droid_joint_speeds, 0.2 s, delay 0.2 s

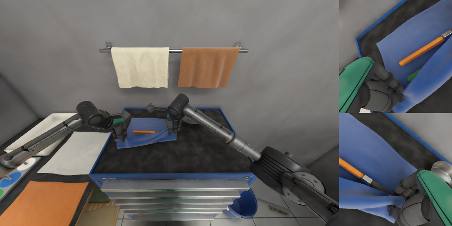R joints 53 19 -56 96 34 -93 57, 495 -4 149, -20 7 -98, 98 1 -20, 3, tips 16 40 122, 21 57 124, 5 59 124, -12 55 121, -28 57 110. L joints 36 58 -38 119 49 -79 46, 456 218 156, -14 -7 -99, -99 1 14, 0, tips 15 -37 125, 21 -49 125, 5 -48 125, -12 -47 122, -28 -49 110. Torso joints 359. Base. Head 0 36. Camera 100 0 578, 79 0 -61, 0 -100 0

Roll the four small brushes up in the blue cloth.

[0.03, -0.02, 0.03, -0.05, 0.07, -0.05, -0.04, 1.00, 0.000, 0.000, 0.000, 0.000, 0.000, 0.000, 0.000, 0.000, 0.000, 0.000, 0.000, 0.000, 0.000, 0.000, 0.000, 0.10, -0.08, -0.01, -0.12, 0.07, -0.09, -0.07, 1.00, 0.000, 0.000, 0.000, 0.000, 0.000, 0.000, 0.000, 0.000, 0.000, 0.000, 0.000, 0.000, 0.000, 0.000, 0.000, 0.000, 0.000, 0.000, 0.00, 0.00, 0.00]
